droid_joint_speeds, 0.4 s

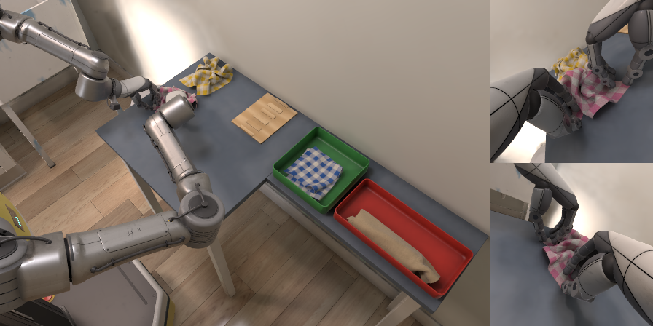R joints 62 28 -69 96 51 -42 27, 655 111 19, 4 21 -98, 53 83 20, 10, tips 16 37 134, 25 64 135, 6 64 135, -11 64 131. L joints 77 65 -90 114 -150 55 -84, 632 215 19, 21 -8 -97, -98 -3 -21, 10, tips 16 -38 134, 25 -64 136, 6 -64 135, -11 -64 131. Torso joints 628. Base. Camera 293 -709 968, 34 45 -83, 73 -68 -7

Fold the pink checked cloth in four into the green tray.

[-0.01, -0.01, -0.01, -0.03, 0.01, 0.02, -0.02, 0.90, 0.001, 0.000, 0.003, 0.000, 0.000, 0.000, 0.000, 0.000, 0.000, 0.000, 0.000, 0.000, -0.02, -0.01, 0.00, -0.02, -0.01, -0.01, 0.00, 0.90, 0.000, 0.000, 0.000, 0.000, 0.000, 0.000, 0.000, 0.000, 0.000, 0.000, 0.000, 0.000, 0.000, 0.000, 0.000, 0.000]
